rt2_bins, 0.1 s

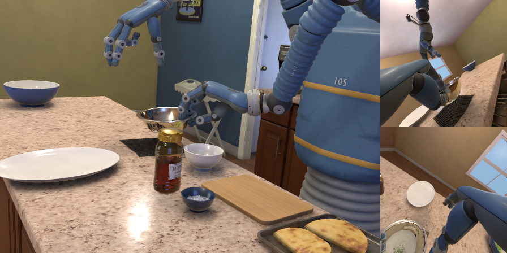R 753 -386 1216, 0 0 -100, 100 0 0, 154, tips 26 -17 196, 41 165 199, 11 167 200, -19 64 107. L 605 -246 1031, 48 -52 -71, -48 52 -70, 0, tips 27 -61 197, 37 -85 200, 7 -85 199, -22 -97 193. Camera 1380 940 1352, -53 -81 -24, -84 53 7

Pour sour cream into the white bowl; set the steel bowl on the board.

0 128 128 128 128 128 128 7 128 128 128 128 128 128 128 127 128 128 128 128 128 139 133 128 128 126 255 128 128 128 128 128 128 128 128 128 128 128 128
